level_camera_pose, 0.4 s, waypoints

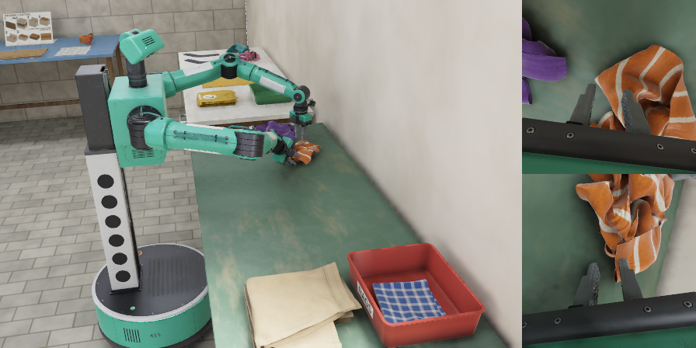R 124 940 2020, 52 67 52, 47 -74 49, 26. L 162 916 2221, -1 100 1, 60 1 -80, 35. Base. Camera 968, -1 45 89, 100 3 0
R531735755552567552547426549026 L540729805499600501560501420035 B500500500

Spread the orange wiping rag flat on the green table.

R536735761 L541738806
